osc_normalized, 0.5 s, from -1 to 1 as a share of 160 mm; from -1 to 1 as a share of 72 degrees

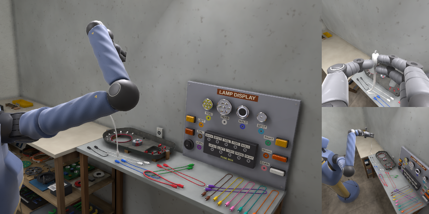R 425 -660 621, 82 -19 -53, -23 -97 0, 5, tips 0 -15 159, 15 13 160, -15 12 160. Base. Camera -1272 -596 832, 94 -19 -28, -19 -98 4

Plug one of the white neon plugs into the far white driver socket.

[0.003, -0.004, -0.007, 0.000, 0.000, 0.000, 1.00, 0.000, 0.000, 0.000, 0.000, 0.000, 0.000, 0.000, 0.000, 0.000, 0.000, 0.000, 0.000]
